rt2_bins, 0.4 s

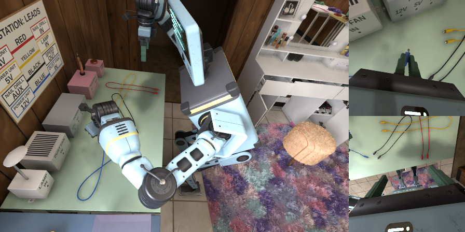R 425 -78 327, 0 0 -100, 0 -100 0, 110. L 594 210 76, 34 -25 -91, -58 -82 0, 11. Base. Camera 349 698 729, -10 -69 -72, -99 1 14

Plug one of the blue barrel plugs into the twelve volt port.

0 128 128 128 128 128 128 0 167 121 125 129 127 216 254 128 128 128
